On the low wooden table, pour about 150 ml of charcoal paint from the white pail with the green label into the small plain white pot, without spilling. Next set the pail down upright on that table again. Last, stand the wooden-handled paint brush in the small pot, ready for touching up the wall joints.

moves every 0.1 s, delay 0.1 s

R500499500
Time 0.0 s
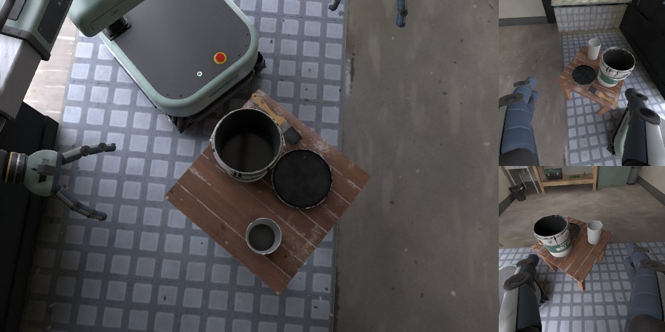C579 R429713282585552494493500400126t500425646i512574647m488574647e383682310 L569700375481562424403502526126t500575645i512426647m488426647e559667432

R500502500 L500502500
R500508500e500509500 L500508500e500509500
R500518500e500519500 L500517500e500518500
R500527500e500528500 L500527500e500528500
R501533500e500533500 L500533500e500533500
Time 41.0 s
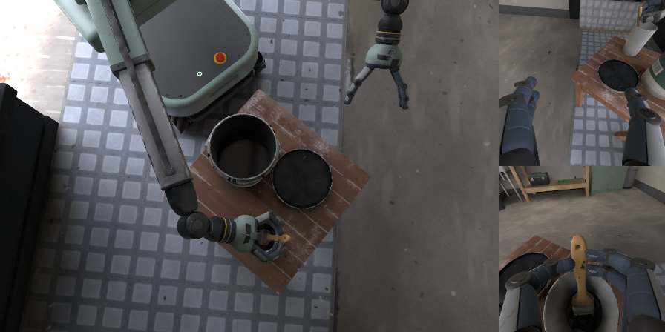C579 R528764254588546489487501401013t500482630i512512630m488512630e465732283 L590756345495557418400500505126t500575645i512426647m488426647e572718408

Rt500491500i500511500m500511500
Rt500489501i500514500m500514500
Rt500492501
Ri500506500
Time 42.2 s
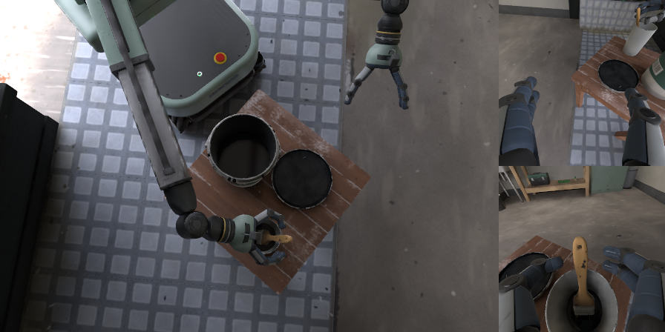C579 R527763254588546489487501401062t500463637i512542643m488542642e464731284 L590756345495557418400500506126t500575645i512426647m488426647e572718408

R465464505501503501500i500511502m500511502
R458457507501507503500
R454452509501512505500
R452449510502516507500
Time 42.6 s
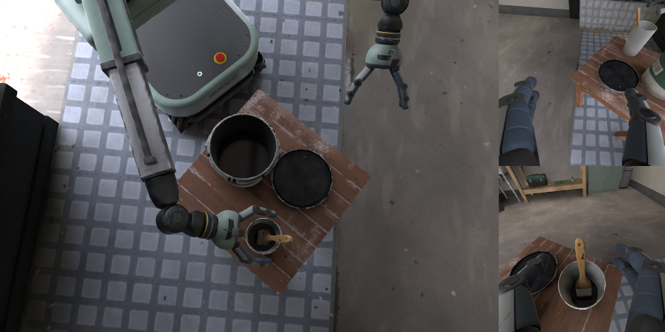C579 R516752255587547485482501402098t500442646i512557647m488557647e456722287 L590756345495557418400500506126t500575645i512426647m488426647e572718408

R455451509502518508500
R461457507502517507500
R469465506502515506500
R477474505501511505500
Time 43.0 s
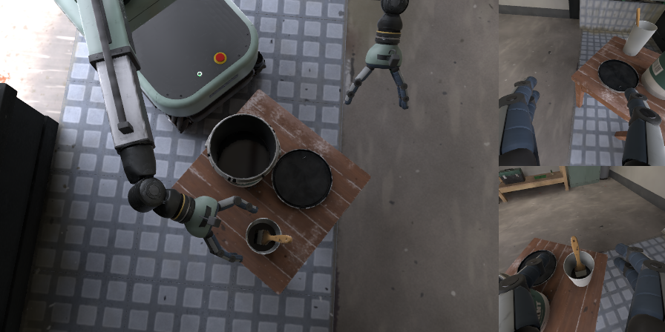C579 R502737257579554471464501407098t500442646i512557647m488557647e447706298 L590756345495557418400500506126t500575645i512426647m488426647e572718408

R484482503501508503500
R491490501
R496495500500502501500
hold
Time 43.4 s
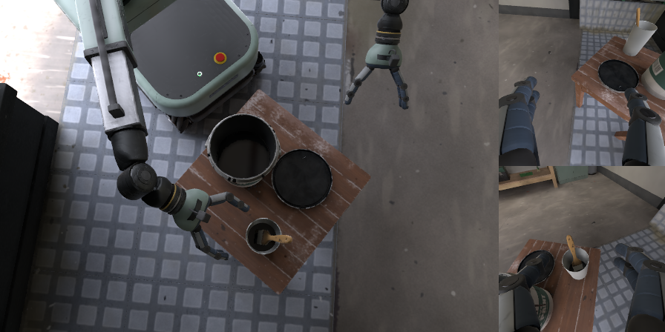C579 R496731258574557464456500410098t500442646i512557647m488557647e444698304 L590756345495557418400500506126t500575645i512426647m488426647e572718408

hold
hold
hold
hold
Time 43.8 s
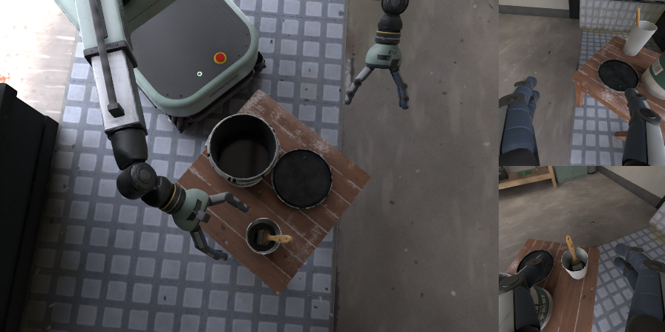C579 R496731258574557464456500410098t500442646i512557647m488557647e444698304 L590756345495557418400500506126t500575645i512426647m488426647e572718408

hold
hold
hold
hold
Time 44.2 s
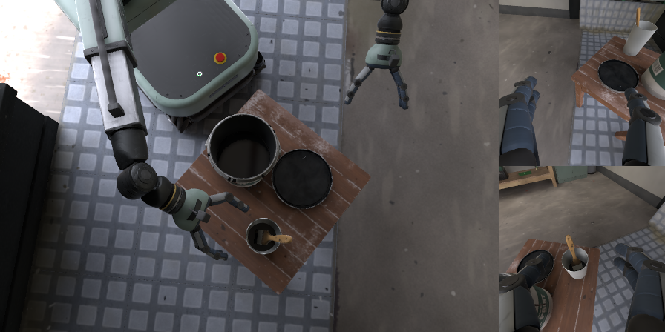C579 R496731258574557464456500410098t500442646i512557647m488557647e444698304 L590756345495557418400500506126t500575645i512426647m488426647e572718408

hold
hold
hold
hold
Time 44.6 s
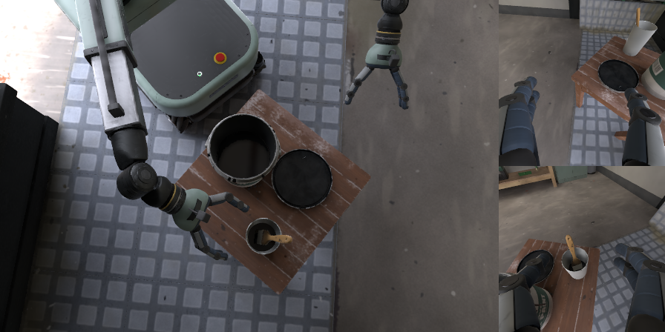C579 R496731258574557464456500410098t500442646i512557647m488557647e444698304 L590756345495557418400500506126t500575645i512426647m488426647e572718408

hold
hold
hold
hold
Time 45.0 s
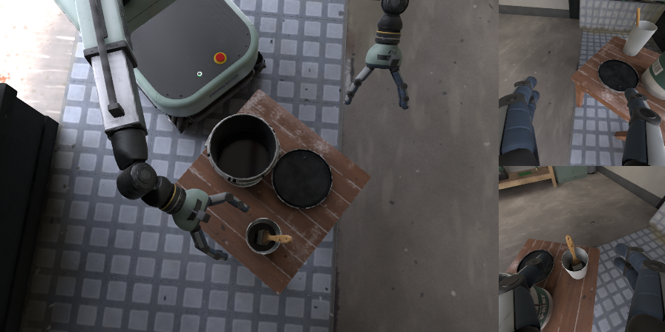C579 R496731258574557464456500410098t500442646i512557647m488557647e444698304 L590756345495557418400500506126t500575645i512426647m488426647e572718408

done
